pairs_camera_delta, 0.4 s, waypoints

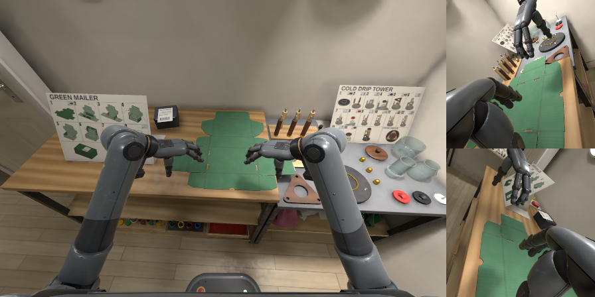R 139 66 586, -13 61 78, -85 -47 23, 96, tips 17 -13 122, 29 106 123, 6 107 125, -18 107 121. L -134 58 585, 12 60 79, -86 46 -22, 96, tips 17 13 122, 29 -106 123, 6 -106 125, -18 -107 121. Base. Head 0 49. Camera 1433, 0 -66 -75

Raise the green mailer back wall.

R: position x=+0 y=+0 z=+0 rotation rx=-0.1 ry=+0.3 rz=+0.3 thumb thumb_x=+0 thumb_y=+0 thumb_z=+0 | L: rotation rx=+0.4 ry=+0.0 rz=+0.0 grip=-25 thumb thumb_x=+0 thumb_y=+0 thumb_z=+0 index index_x=+0 index_y=+0 index_z=+0 middle middle_x=+0 middle_y=+61 middle_z=-47 ring ring_x=+5 ring_y=+67 ring_z=-51 | base forward=+0 left=+0 turn_left=+0.0
